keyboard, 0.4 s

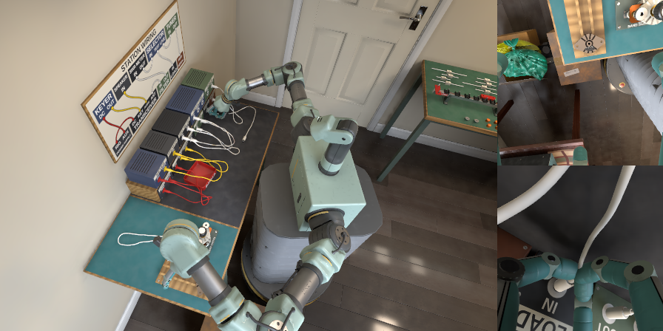R -125 1171 1118, -47 87 14, -20 5 -98, 0, tips 0 -10 134, 1 1 132, -3 6 132. L -117 880 227, 0 100 0, -5 0 100, 142, tips 0 82 147, 71 -41 147, -71 -41 147. Base. Camera 1190, 4 83 56, 100 -5 0

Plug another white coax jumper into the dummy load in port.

R> a1 r3 z28 thumb 0 6 -7 index -6 -3 -11 middle 6 -4 -10
